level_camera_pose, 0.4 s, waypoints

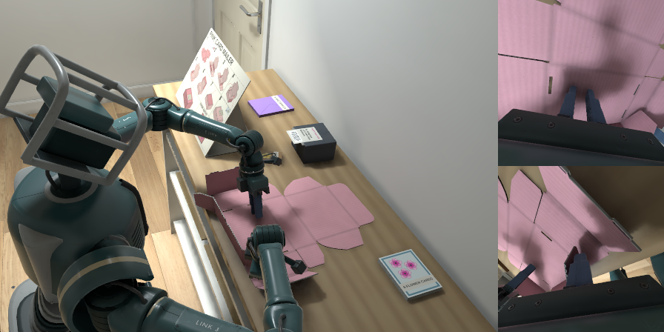R 67 954 807, 0 91 42, -23 40 -89, 0. L 57 970 1021, 13 95 -29, 36 -32 -88, 19. Base. Camera 989, 2 62 79, 100 -4 0
R517739452500591542477540411000 L514743505513595471536468412019 B500500500

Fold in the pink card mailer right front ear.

R512738468482592535478530407000 L514746505512595471536468412020
